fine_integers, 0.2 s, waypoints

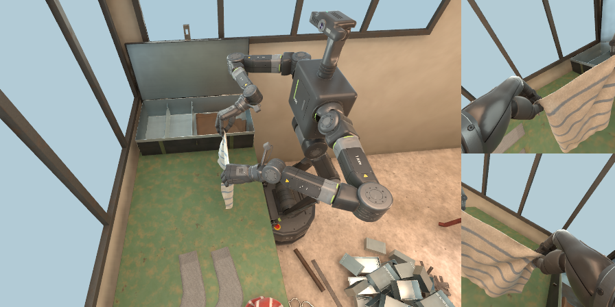R 435 58 1115, 29 31 -90, 93 12 35, 0, tips 14 44 123, 22 49 125, 4 50 127, -13 47 122, -28 49 109. L 436 299 1112, 28 -33 -90, -93 13 -34, 0, tips 13 -44 124, 21 -50 126, 2 -48 125, -13 -47 121, -27 -49 109. Base. Camera 497 860 1933, -8 -63 -77, -99 12 0
43480,5766,111514,19436,23355,6845,0,1358,4408,12324,2201,4941,12536,354,5023,12735,-1281,4691,12178,-2758,4930,10892,43639,29891,111220,-19476,23572,-6909,0,1349,-4378,12407,2141,-5017,12562,213,-4828,12529,-1281,-4686,12117,-2718,-4901,10917,0,0,0

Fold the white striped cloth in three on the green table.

43507,5770,111516,19411,23359,6839,0,2081,7866,10231,1821,2757,11397,528,3516,11891,-1277,4764,12176,-2750,4927,10893,43648,29744,111200,-19466,23577,-6903,0,1999,-8169,10156,1843,-2655,11361,508,-3815,11949,-1280,-4729,12116,-2720,-4933,10915,3,1,0
